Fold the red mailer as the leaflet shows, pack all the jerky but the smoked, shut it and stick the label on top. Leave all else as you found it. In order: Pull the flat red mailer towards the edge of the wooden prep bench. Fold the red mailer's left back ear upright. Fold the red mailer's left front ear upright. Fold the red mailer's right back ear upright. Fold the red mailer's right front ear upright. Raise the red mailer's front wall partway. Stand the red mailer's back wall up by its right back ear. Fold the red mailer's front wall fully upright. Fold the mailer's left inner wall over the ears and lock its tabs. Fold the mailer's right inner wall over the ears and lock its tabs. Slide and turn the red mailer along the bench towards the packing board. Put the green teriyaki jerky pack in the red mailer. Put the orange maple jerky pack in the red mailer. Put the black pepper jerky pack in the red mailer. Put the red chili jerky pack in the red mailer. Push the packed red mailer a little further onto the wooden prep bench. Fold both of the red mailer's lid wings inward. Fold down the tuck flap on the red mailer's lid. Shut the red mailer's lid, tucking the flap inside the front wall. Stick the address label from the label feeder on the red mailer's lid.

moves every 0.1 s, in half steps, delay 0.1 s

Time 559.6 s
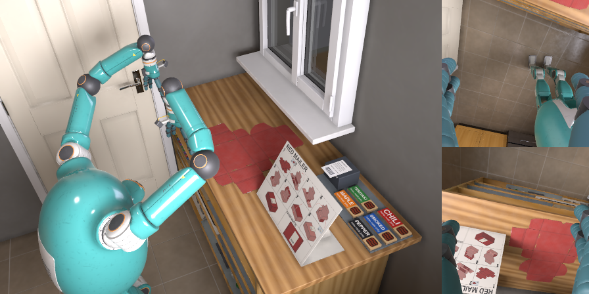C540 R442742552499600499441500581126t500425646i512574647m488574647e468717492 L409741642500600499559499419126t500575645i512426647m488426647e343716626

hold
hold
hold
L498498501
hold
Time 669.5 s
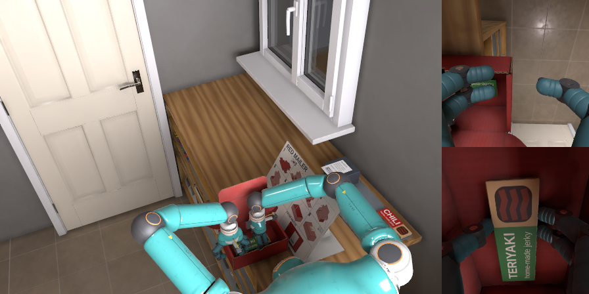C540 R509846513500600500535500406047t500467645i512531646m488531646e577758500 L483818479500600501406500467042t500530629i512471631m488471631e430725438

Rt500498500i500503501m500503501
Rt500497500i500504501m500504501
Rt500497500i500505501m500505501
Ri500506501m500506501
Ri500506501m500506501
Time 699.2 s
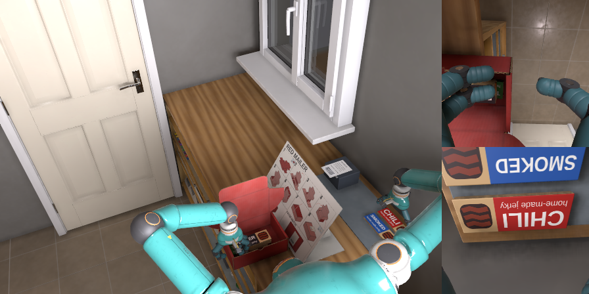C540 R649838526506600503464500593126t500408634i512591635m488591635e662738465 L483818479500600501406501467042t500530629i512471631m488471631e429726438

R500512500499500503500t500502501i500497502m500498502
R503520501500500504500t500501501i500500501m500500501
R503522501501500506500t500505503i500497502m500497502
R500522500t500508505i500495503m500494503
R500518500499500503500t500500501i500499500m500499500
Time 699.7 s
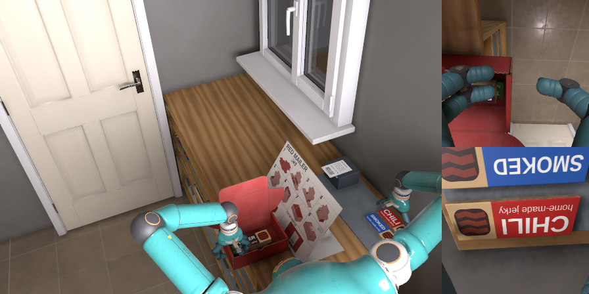C540 R649842527503600503464499593126t500410636i512590636m488590636e661739467 L483818479500600501406500467042t500530629i512471631m488471631e429726438

R500514500t500497499
Rm500503499
hold
Rt500505503i500500501m500500501
Rt500507505i500497503m500495504
Rm500494504
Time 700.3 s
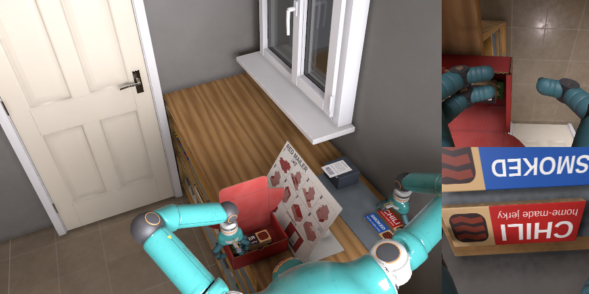C540 R649845527502600502464499593126t500411637i512589637m488590637e661740468 L483818479500600501406500467042t500530629i512471631m488471631e429726438

Ri500494504m500493504
Rt500502501i500498501m500498501
Rt500506503i500496502m500496502
Rt500509504i500495503m500495503
Rt500510504i500494503m500493503
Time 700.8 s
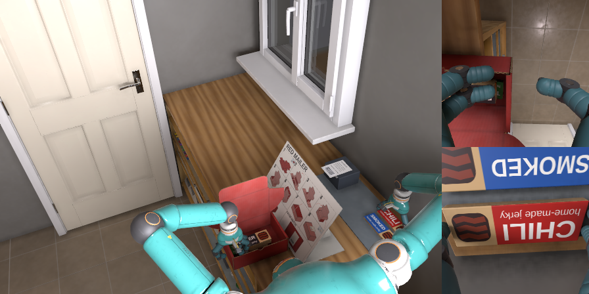C540 R649845527502600502464499593126t500418642i512584640m488583641e661740468 L483818479500600501406500467042t500530629i512471631m488471631e429726438

Rt500510504i500493503m500492503
hold
Rm500492504
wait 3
R500504500498500501500t500507503i500495502m500494503
R500508500496500502500t500499499i500501499m500499500
R500508500496500502500t500503502i500498501m500496502
R500506500t500509504i500494503m500493503
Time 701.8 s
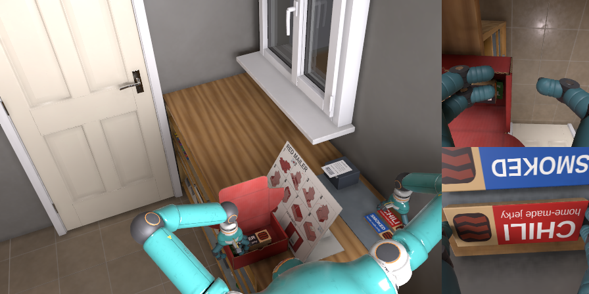C540 R649845527501600502464499593126t500420642i512583641m488582642e661741468 L483818479500600501406501467042t500530629i512471631m488471631e429726438

Rt500511505i500493504m500491504
hold
hold
Ri500493503
Rm500491504
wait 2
R500490500
R499472498
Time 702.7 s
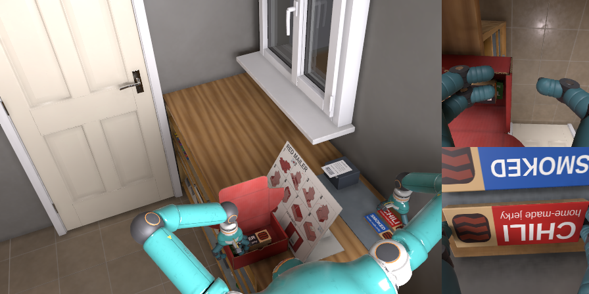C540 R649845527501600501464500593126t500420642i512582642m488582642e660741469 L483818479500600501406501467042t500530629i512471631m488471631e429726438

R494444501503498501500
R487418502503494501500
R481398502504490500500
R476386505507488501500
R473380504508488503500
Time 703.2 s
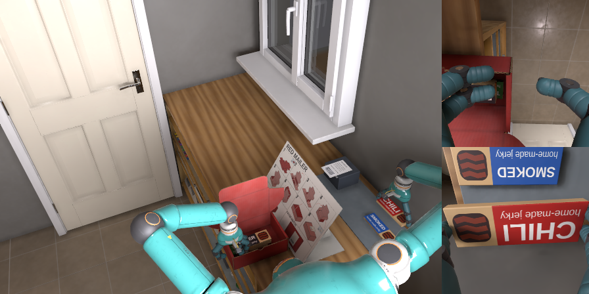C540 R646824527500600504459496591126t500420642i512582642m488582642e664737461 L483817479500600501406500467042t500530629i512471631m488471631e429726438

R475380503505488502500
R475380503505486502500
R471382505505486502500
R463384502507484501500e496480497
R453390498507482501500
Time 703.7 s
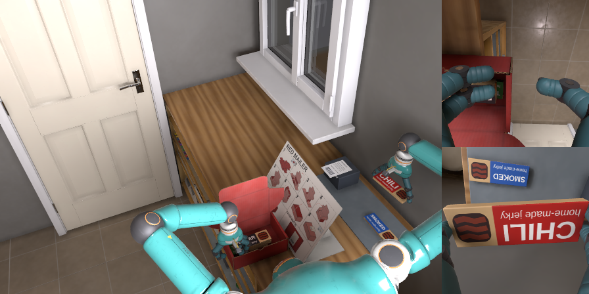C540 R638791529498599511448490585126t500420642i512582642m488582642e667733453 L483818479500600501406500467042t500530629i512471631m488471631e429726438

R432402492507476501500
R414424486504470498500
R398440480503468496500
R387460476502466495500e466472536 L500498500500500500500
R383474474502464495500e463468538
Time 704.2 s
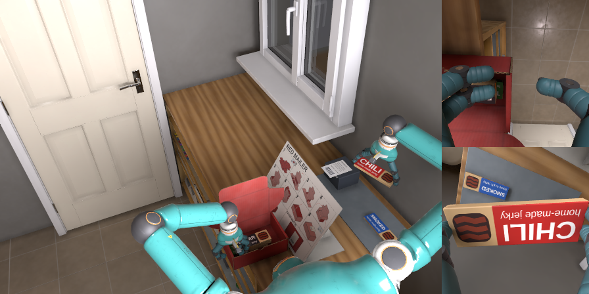C540 R616769525496599515427486567126t500420642i512582642m488582642e663728457 L483818479500600501406500467042t500530629i512471631m488471631e430725438

R381478473503464496500e457468540 L500500500
R381482473501464497500
R381488473500462496500
R379496473502462495500
R379506473502462495500
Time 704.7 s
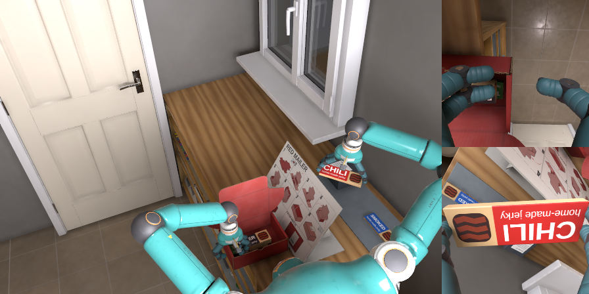C540 R583764518495599515408490538126t500420642i512582642m488582642e650719469 L484818479500600501406500467042t500530629i512471631m488471631e429725438

R382518474500462496500e423476548
R382526476500462496500e418480546
R385536477500464496500e412486544
R390548477498464496500e411500545
R396552481498466496500e408504539
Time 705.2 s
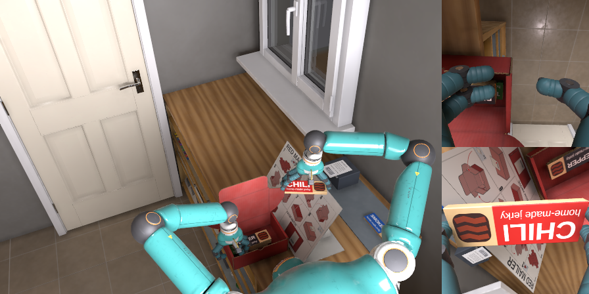C540 R551771511496599513400495503126t500420642i512582642m488582642e628713483 L483818479500600501406500467042t500530629i512471631m488471631e430725438

R402560485498470496500
R408566488498474496500t500511505i500495503
R415570489496476497500
R426576493496482495500
R437580497495486498500
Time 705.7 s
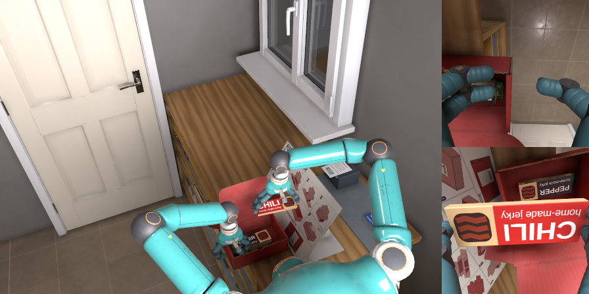C540 R525789507497600509403499477126t500421643i512583642m488582642e603719493 L483818479500600501406500467042t500530629i512471631m488471631e430725438

R445582500495490498500e435544518
R450582502495492498500e437544512
R451582504495492498500e438552510
R453580503493492499500e441556506
R461570501495494498500
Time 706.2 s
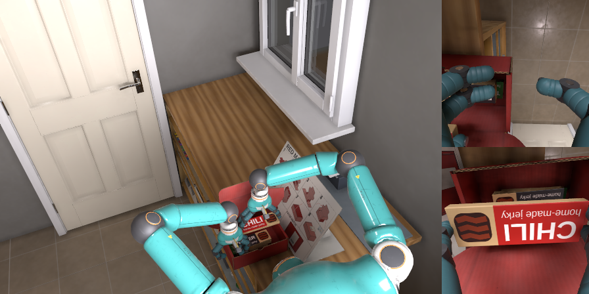C540 R510812507499600503405500468126t500421643i512583642m488582642e584732498 L483817479500600501406500467042t500530629i512471631m488471631e430725438

R471552500497496499500
R485526501
R496506502500500500500
R500498500t500509503i500494502m500490504
hold
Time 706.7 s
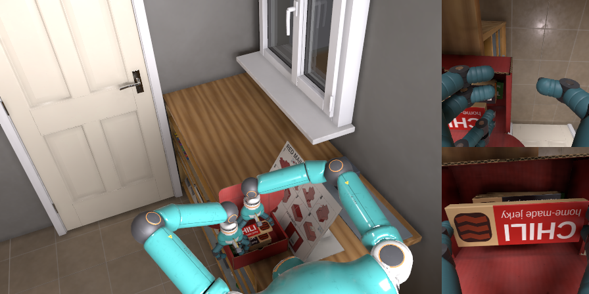C540 R505821507500600500406500466126t500421643i512583642m488582642e576740498 L484818479500600501406500467042t500530629i512471631m488471631e430725438

R500502500
R498516505
R498532510
R496542511
R496546511
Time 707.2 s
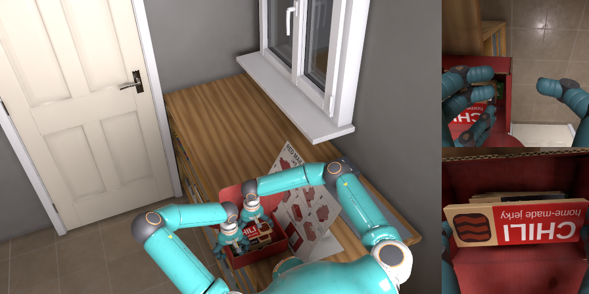C540 R505826509500600500406500466126t500420643i512582641m488582642e575743498 L483818479500600501406500467042t500530629i512471631m488471631e430725438

R497546508
R498542505e489522501
R499530503e491514500
R500520500e496510500
R500510500
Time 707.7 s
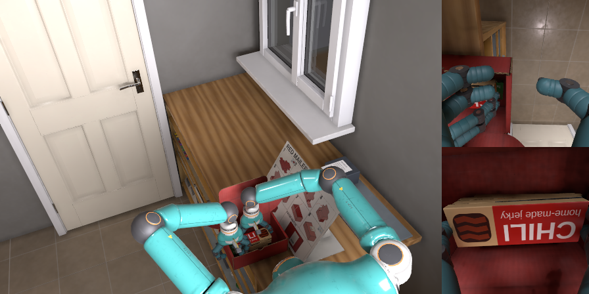C540 R504837510500600500406500466126t500420643i512582641m488582642e572750498 L483818479500600501406500467042t500530629i512471631m488471631e430725438

Rt500508503i500496502m500493503
Rt500502501i500499501m500497501
Rt500499500i500501500m500501500
Rt500498499i500502499m500502499
Rt500497498i500503498m500503498
Rt500496497i500504497m500503497
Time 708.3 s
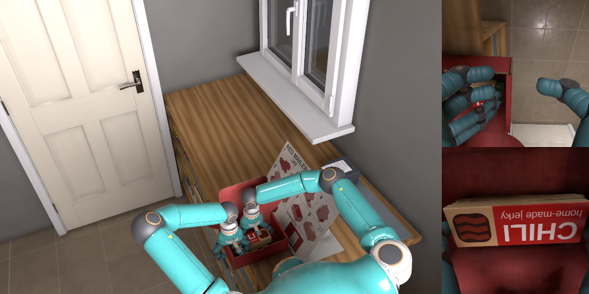C540 R504837510500600500406500466126t500418642i512585640m488584641e572750498 L483818479500600501406500467042t500530629i512471631m488471631e430725438

Rt500492494i500505495m500505495
Rt500493495i500503497m500504497
hold
Ri500501500
hold
hold
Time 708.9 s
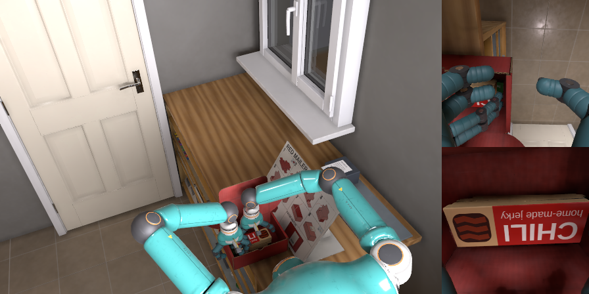C540 R504837510500600500406500466126t500410636i512590636m488590636e572750498 L483818479500600501406500467042t500530629i512471631m488471631e430725438

R500478500t500499500
R500454500
R502436499
R510432498
R539428499e546448503
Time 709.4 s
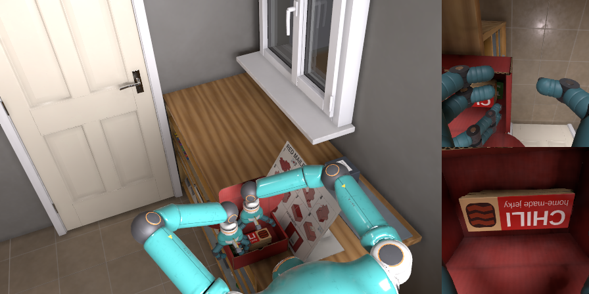C540 R504827510500600501406500466126t500409635i512590637m488590636e574746498 L483818479500600501406500467042t500530629i512471631m488471631e430725438

R565432498e568444503
R565446498e567456501
R547462497
R523480498
hold
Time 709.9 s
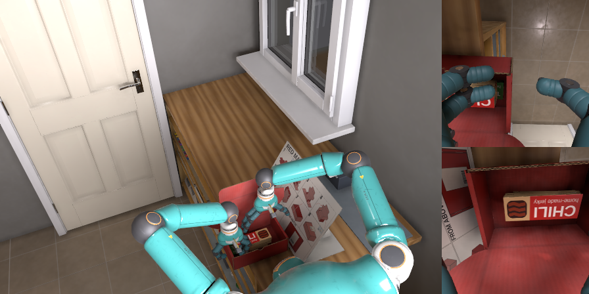C540 R518812510500600501406500466126t500409635i512590637m488590636e588734499 L484818479500600501406500467042t500530629i512471631m488471631e430725438

R500500500
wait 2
Rt500503502i500498502m500498502
Rt500508505i500493505m500493505
Rt500512508i500488508m500488508
Rt500513508i500486508m500487508
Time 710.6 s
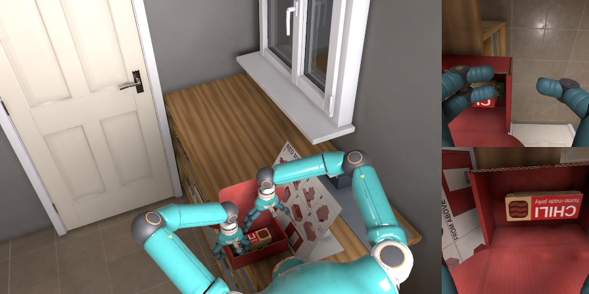C540 R518812509500600500406500466126t500412637i512588638m488588638e589733499 L483818479500600501406500467042t500530629i512471631m488471631e430725438

Rm500490506
hold
hold
hold
hold
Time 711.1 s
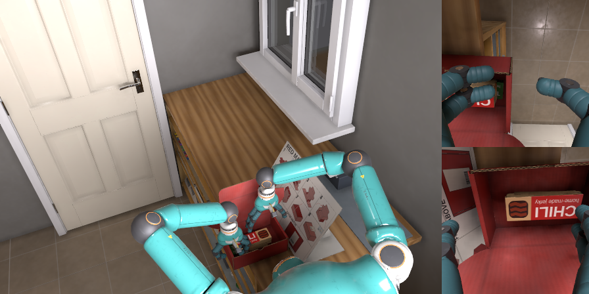C540 R518812509500600500406500466126t500425645i512574646m488574646e589733499 L483818479500600501406500467042t500530629i512471631m488471631e430725438

Lt500505506i500495505m500495505
Lt500514513i500481514m500481514
Lt500534516i500466516m500465516
Lt500534511i500463510m500463510
Lt500529503
Li500488499m500489499
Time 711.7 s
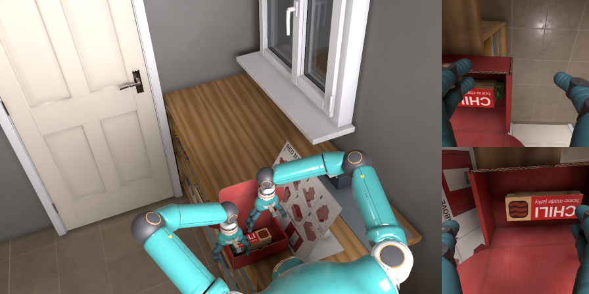C540 R518812509500600500406500466126t500425645i512574646m488574647e589733499 L483818479500600501406500467106t500560647i512438647m488437648e430725438

hold
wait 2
B499499501
B499498504
B498497506
B497496509
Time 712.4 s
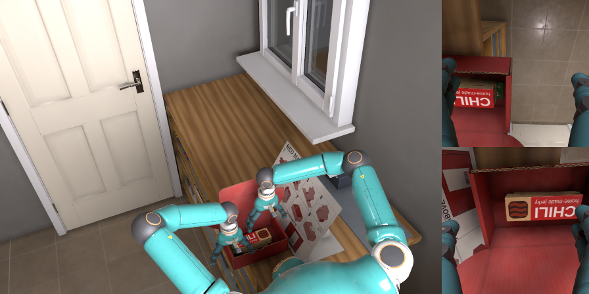C540 R518812509500600500406500466126t500425645i512574646m488574647e589733499 L483818479500600501406500466126t500575646i512426647m488427647e430725437

B496495511
B500500500
hold
hold
hold
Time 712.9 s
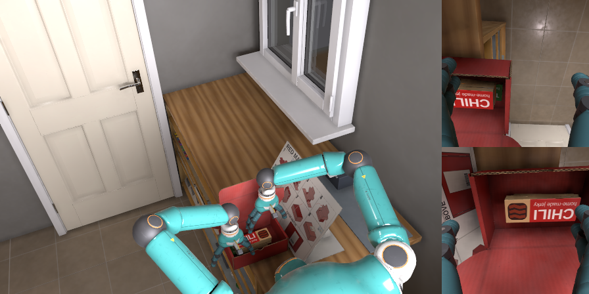C540 R518812508500600501407500464126t500425645i512574646m488574647e589733499 L484817477500600501406500465126t500575646i512426647m488426647e430725436

hold
hold
hold
hold
hold
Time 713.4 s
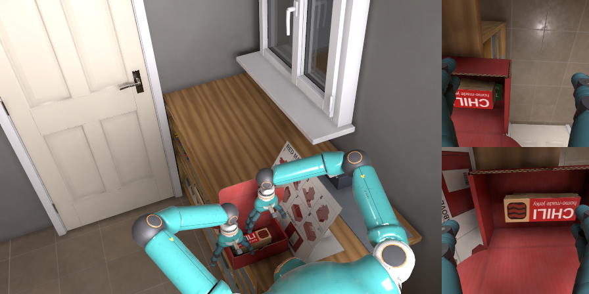C540 R518812508500600500407500464126t500425645i512574646m488574647e589733499 L484818477500600501406500465126t500575646i512426647m488426647e430725436

hold
hold
hold
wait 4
B501501499
B502502495
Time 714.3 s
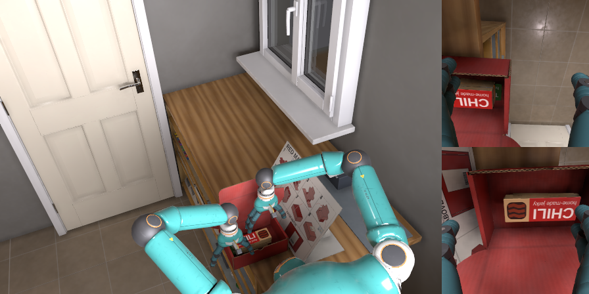C540 R518812509500600500407500464126t500425645i512574646m488574647e589733499 L483818477500600501406500465126t500575646i512426647m488426647e430725436

B503504492
B503504492
B500500500
B500499509
B503503523
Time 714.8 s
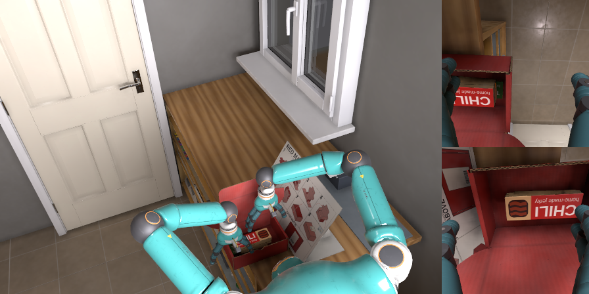C540 R518812510500600500406500466126t500425645i512574646m488574647e589733499 L483818479500600501406501467126t500575646i512426647m488426647e430725438

B506507539
B509510551
B510510553
B508509545
B505506530
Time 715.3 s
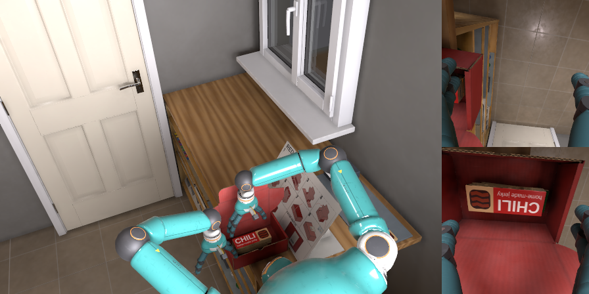C540 R497812507500600500412500452126t500425645i512574646m488574647e569733507 L467818472500600501412501453126t500575646i512426647m488426647e420725423

hold
hold
hold
hold
hold
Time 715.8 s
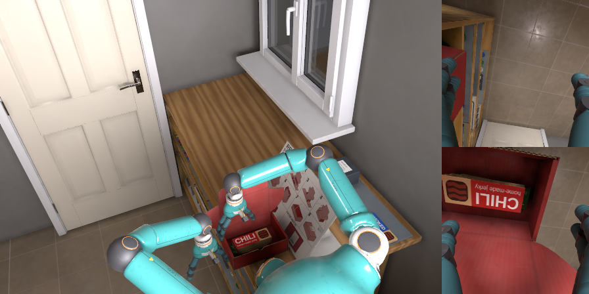C540 R490812505500600500415500448126t500425645i512574646m488574647e561733509 L462818468500600501414500448126t500575646i512426647m488426647e417725417

R506498499500498500500t500502500i500497500m500498500 Lt500498500i500502500m500501500
R517494499500496500500t500510500i500489500m500490500 Lt500490500i500510500m500510500
R526492499501492502500t500512500i500487500m500488500 Lt500488500i500512500m500512500
R534488497503488501500t500511500i500488500m500489500 Lt500490499i500511499m500511499
R544486495503486501500t500508500i500488500m500489500 L503500507t500492499i500511499m500510499
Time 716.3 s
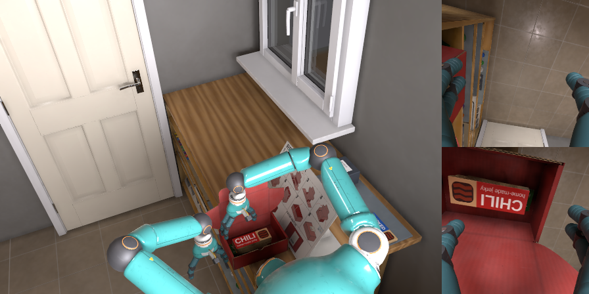C540 R493811505499600501416500445114t500433646i512564647m488565647e565732509 L462818468500600501414500448114t500566646i512435647m488435647e417725417

R551482496502484504500t500506500i500488500m500489500 L507500514500502500500t500494500i500512500m500511500
R556482498502480504500t500506500i500488500m500489500 L514500524500504500500t500494500i500513500m500512500
R559480498504478503500t500506500i500488500m500489500 L518500533500506500500t500494500i500513500m500513500
R559480503505476502500t500507500i500488500m500489500e564482496 L518500538500508500500t500493500i500512500m500512500
R557478508505472502500t500508500i500488500m500489500e565482491 L519500540500506500500t500492500i500512500m500512500
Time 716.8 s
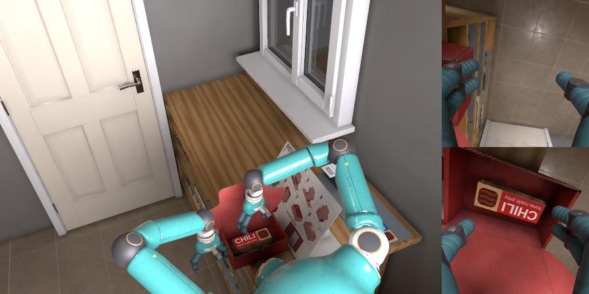C540 R507806504496600503427500432086t500444646i512547647m488549647e581729510 L465818473500600501413501451086t500556646i512453646m488452647e420726422

R555476514507468501500t500509500i500488500m500489500 L519502540500506500500t500491500i500512500m500512500
R552474522507464501500t500509500i500488500m500488500 L522502541500506500500t500491500i500512500m500512500
R548478526507462501500t500509500i500488500m500488500 L522502541500508500500t500491500i500506500m500511500
R544476528510462502500t500509500i500495500m500488500 L520500542501508502500t500491500i500505500m500505500
R541476529510462502500t500511500i500495500m500494500 L520500542500506500500t500489500i500504500m500504500
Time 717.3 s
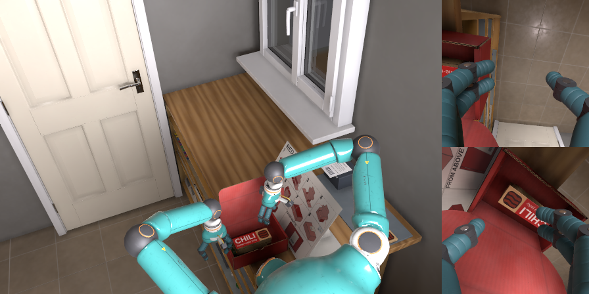C540 R522800508492599508452503412056t500457646i512529647m488532647e599726508 L470818484500600500410500457056t500543646i512470646m488470647e426729431

R541476529510460502500t500512500i500497500m500495500 L520500542500506500500t500488500
R539476530510460502500t500513500i500497500 L519500540500506500500t500498500m500503500e529506528
R539478530510462502500t500503499i500497499m500495499 L521502539500506500500t500495499i500506499m500506499
R535480528509466500500t500506498i500493499m500493498 L519508535500506500500t500497499i500501500m500501500
R532482525507470501500t500503499i500499500m500500499 L515514531501506502500t500491498i500504499m500504499
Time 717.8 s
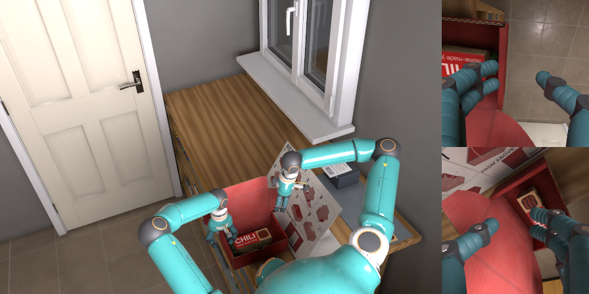C540 R533793517485598513486511402034t500473646i512524646m488524647e615727503 L476818495500600499407500462041t500532646i512474646m488475646e434732439

R525484519507474501500t500503500m500502500 L509520523t500498500i500498500m500497500
R521488517505480502500i500503501m500503501e524496484 L507524514502502499500t500499501
R515490513504484500500 L503524507i500497501
R511492508503490501500 L502524504
L501522502
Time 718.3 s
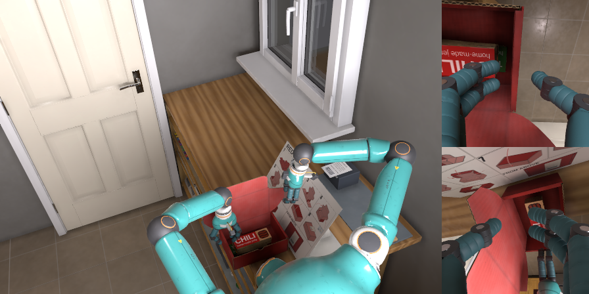C540 R539789522481597515509517402030t500475645i512523647m488523646e623727499 L478824501500600500406500465036t500527646i512474646m488474646e438737444

R501500502500498500500 L500522500
L500522500
L500524500
L500522500
L498516501t500498500i500503500m500503501
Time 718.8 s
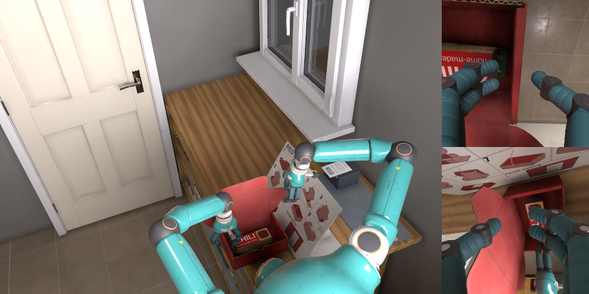C540 R540789522481597515511517402030t500475645i512523647m488523647e624727498 L479830501500600500406500465037t500527646i512473647m488474646e438741445

L498508501t500496499i500503499m500502500e505498502
L499504498t500498500i500502500m500502500
Li500501500m500501500
Lt500496500i500503500m500504500
Lt500497500i500502500m500502500
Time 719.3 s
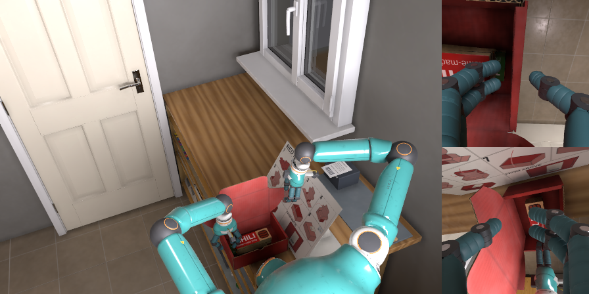C540 R540789522481597515511517402030t500475645i512523647m488523647e624727498 L478832501500600500406500465032t500525645i512476647m488476646e439742445

Lt500493498i500505499m500505499
Lt500499500i500501500m500501500
Lt500495498i500504499m500505499
Lt500499501i500502501m500502501
Lt500498501i500504501m500504501
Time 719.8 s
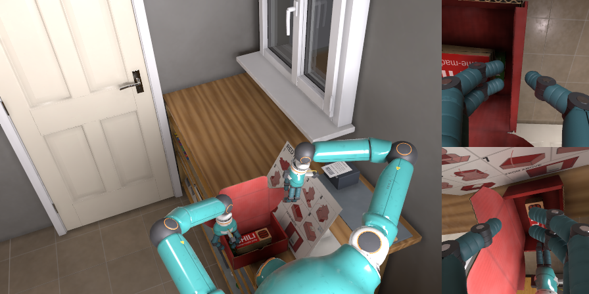C540 R540789522481597515511517402030t500475645i512523647m488523647e624727498 L478832501500600500406500465023t500519645i512479646m488480646e439742445

Lt500499500i500501500m500501500
Lt500492498i500507498m500507498
Lt500500501i500501500m500501500
Lt500499501i500503500m500503500
Lt500500501i500500501m500501500
